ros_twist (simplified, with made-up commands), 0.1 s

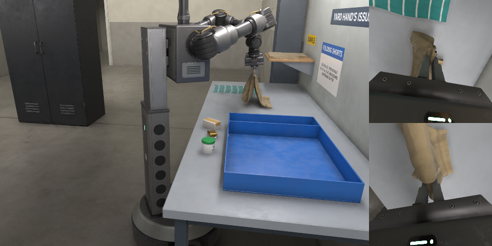R 538 76 1014, 16 6 -98, 85 -52 11, 12. L 635 243 1015, 16 7 -99, 85 -51 10, 8. Base. Camera -435 -1537 1359, 29 90 -34, 95 -30 0

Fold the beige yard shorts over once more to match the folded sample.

right_twist: {linear: {x: 0.033, y: -0.056, z: 0.161}, angular: {x: -0.13, y: -0.15, z: -0.02}}
right_gripper: {position: 0.007}
left_twist: {linear: {x: 0.024, y: -0.059, z: 0.151}, angular: {x: -0.08, y: -0.10, z: 0.07}}
left_gripper: {position: 0.006}
cmd_vel: {linear: {x: 0.000, y: 0.000}, angular: {z: 0.00}}
